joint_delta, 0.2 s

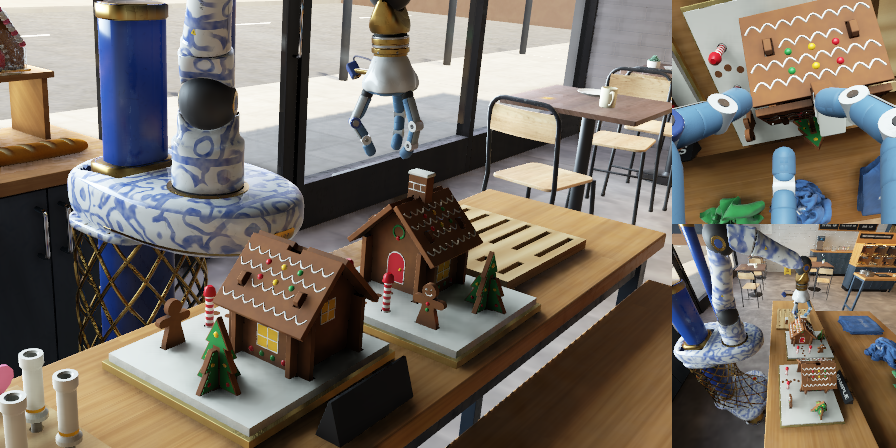R joints 56 13 67 107 -10 64 -34, 456 35 264, 6 6 -100, 66 75 8, 49, tips 0 -33 147, 28 16 147, -28 16 147. Torso joints 578. Base. Camera 1173 -1031 573, -58 75 -33, 78 62 6

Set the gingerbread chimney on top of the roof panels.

R372491468506491495732500t500500500i500500500m500500500 B500500500
